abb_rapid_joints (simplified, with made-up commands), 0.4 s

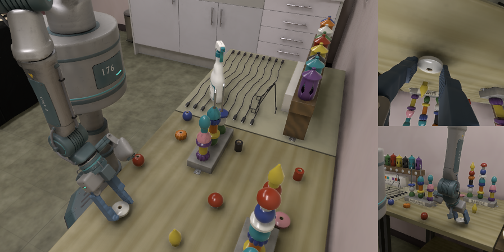R joints 52 77 108 -53 -38 0, 430 -311 31, 58 6 -81, -1 100 7, 50. Torso joints 412. Base. Camera 829 -688 731, -36 69 -62, 89 46 0
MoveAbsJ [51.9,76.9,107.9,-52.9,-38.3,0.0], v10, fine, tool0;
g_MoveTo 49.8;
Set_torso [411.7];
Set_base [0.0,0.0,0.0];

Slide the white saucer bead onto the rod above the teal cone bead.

MoveAbsJ [46.3,65.4,119.2,-45.8,-36.7,0.2], v300, fine, tool0;
g_MoveTo 39.9;
Set_base [0.0,0.1,0.0];
